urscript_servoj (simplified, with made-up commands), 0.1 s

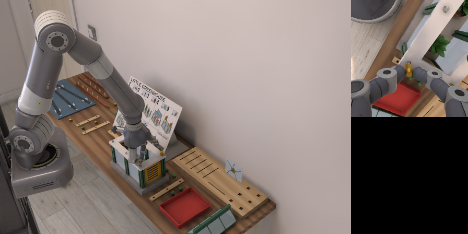R joints 27 18 29 138 -20 27 -44, 429 23 1014, 6 6 -100, 65 76 8, 10, tips 0 -18 175, 30 95 176, 0 15 178, -30 106 171. Torso joints 877. Camera 189 -1141 2026, 27 78 -57, 94 -34 -2
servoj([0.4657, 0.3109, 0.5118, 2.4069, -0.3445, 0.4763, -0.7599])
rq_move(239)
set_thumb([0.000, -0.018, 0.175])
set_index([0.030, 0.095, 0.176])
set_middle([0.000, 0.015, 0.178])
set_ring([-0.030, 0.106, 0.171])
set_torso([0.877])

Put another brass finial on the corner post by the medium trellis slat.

servoj([0.4685, 0.3182, 0.5137, 2.4062, -0.3414, 0.4702, -0.7641])
rq_move(255)
set_thumb([0.000, -0.008, 0.172])
set_index([0.030, 0.094, 0.177])
set_middle([0.000, -0.003, 0.170])
set_ring([-0.030, 0.102, 0.173])
